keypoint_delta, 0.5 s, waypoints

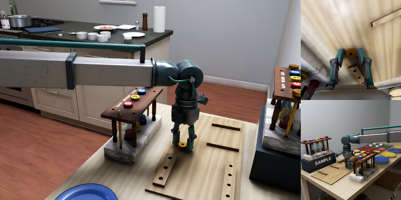R 109 460 653, 0 100 0, 74 -1 -67, 40. Base. Camera 488, 1 43 90, 100 -1 0

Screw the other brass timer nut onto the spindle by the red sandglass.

R500501500517500484482500516
